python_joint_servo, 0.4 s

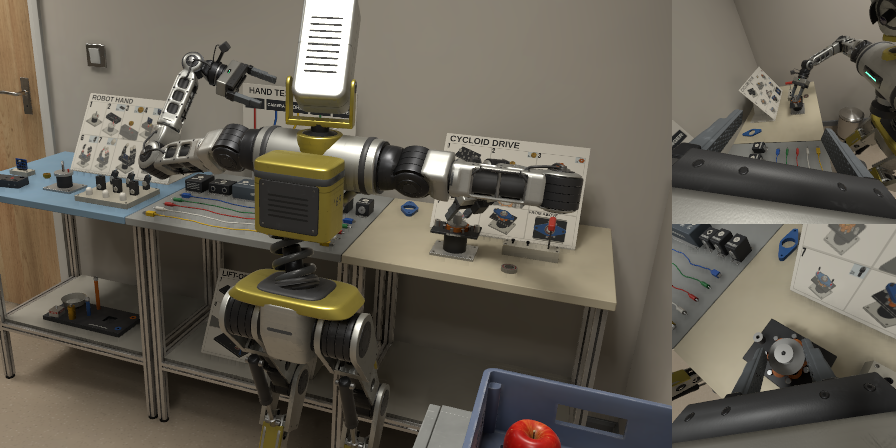R joints 33 90 -43 127 -89 42 -12, 404 -265 111, 46 46 -76, 72 -70 1, 50. L joints 33 67 18 104 -41 91 -59, 340 291 404, 19 -94 -28, -90 -6 -43, 110. Torso joints 362. Base. Camera -1311 -551 704, 88 33 -35, 36 -93 3
right.servo_j([0.576, 1.562, -0.747, 2.219, -1.557, 0.738, -0.202])
right.gripper.move(0.050)
left.servo_j([0.571, 1.165, 0.314, 1.814, -0.711, 1.586, -1.037])
left.gripper.move(0.110)
torso.move(0.362)
base.move(0.000, 0.000, 0.000)

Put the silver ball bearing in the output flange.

right.servo_j([0.559, 1.851, -0.845, 2.287, -1.414, 0.515, -0.229])
right.gripper.move(0.066)
left.servo_j([0.572, 1.165, 0.313, 1.814, -0.711, 1.586, -1.037])
